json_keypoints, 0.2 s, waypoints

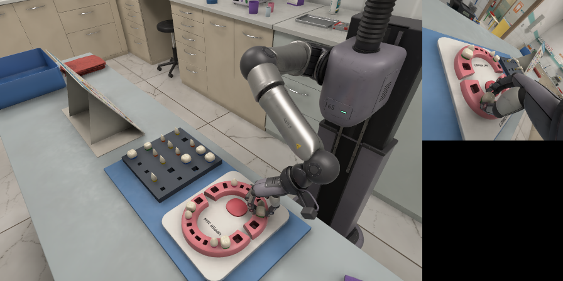R 494 43 63, 8 -3 -100, 47 -88 7, 20, tips 12 23 105, 20 55 105, 5 56 105, -8 35 47. Base. Camera 837 300 645, -47 -61 -64, -76 64 -5
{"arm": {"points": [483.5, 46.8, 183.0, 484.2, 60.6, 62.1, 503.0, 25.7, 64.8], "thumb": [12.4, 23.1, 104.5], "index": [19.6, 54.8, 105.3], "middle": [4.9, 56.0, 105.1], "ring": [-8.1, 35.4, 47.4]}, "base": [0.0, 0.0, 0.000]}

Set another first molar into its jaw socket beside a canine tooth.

{"arm": {"points": [482.8, 46.5, 176.4, 486.9, 54.0, 56.0, 498.8, 32.0, 57.7], "thumb": [13.7, 35.5, 100.5], "index": [19.2, 50.2, 103.4], "middle": [5.5, 50.2, 103.1], "ring": [-8.1, 34.7, 48.1]}, "base": [-0.2, -0.1, 0.000]}
